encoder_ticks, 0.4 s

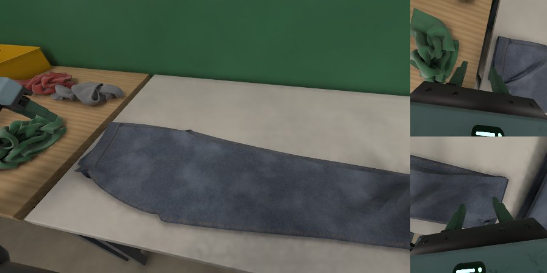R joints 115 78 -74 82 -85 94 -18, 499 -553 884, 7 13 -99, 38 -92 -10, 60. L joints 123 88 -73 113 -94 84 24, 481 485 962, 41 0 -91, -1 -100 -1, 50. Torso joints 320. Base. Head 10 45. Camera 221 14 1223, 70 12 -71, 17 -98 0
3356,2930,1208,2976,1075,3112,1843,60,3451,3053,1218,3332,984,3004,2322,50,320,0,0,2048,2162,2561

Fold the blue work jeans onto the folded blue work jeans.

3331,2985,1215,2973,1097,3072,1964,60,3451,3052,1218,3331,984,3005,2322,50,320,0,0,2048,2161,2561
